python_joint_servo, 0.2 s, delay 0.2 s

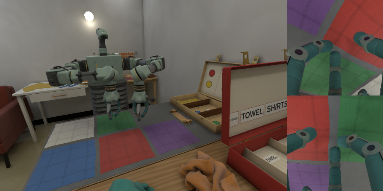R joints 90 15 -89 90 -130 112 66, 516 -28 119, 4 -3 -100, -88 47 -5, 26, tips 0 -39 147, 10 6 147, -11 6 147. L joints 95 22 -98 76 -115 99 -5, 592 114 120, 3 -3 -100, 88 -47 4, 26, tips 0 39 147, 10 -6 147, -10 -6 147. Torso joints 290. Base. Camera 1228 -94 484, -88 32 -34, 36 93 -3
right.servo_j([1.565, 0.263, -1.549, 1.574, -2.266, 1.960, 1.156])
right.gripper.move(0.026)
right.move_thumb(0.000, -0.039, 0.147)
right.move_index(0.010, 0.006, 0.147)
right.move_middle(-0.011, 0.006, 0.147)
left.servo_j([1.657, 0.381, -1.714, 1.321, -2.010, 1.731, -0.091])
left.gripper.move(0.026)
left.move_thumb(0.000, 0.039, 0.147)
left.move_index(0.010, -0.006, 0.147)
left.move_middle(-0.010, -0.006, 0.147)
torso.move(0.290)
base.move(0.000, 0.000, 0.000)

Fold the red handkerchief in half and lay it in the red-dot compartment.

right.servo_j([1.549, 0.260, -1.603, 1.311, -2.191, 1.849, 0.744])
right.move_index(0.010, 0.005, 0.147)
right.move_middle(-0.010, 0.006, 0.147)
left.servo_j([1.604, 0.266, -1.718, 1.109, -2.022, 1.735, 0.029])
left.gripper.move(0.025)
left.move_index(0.010, -0.006, 0.146)
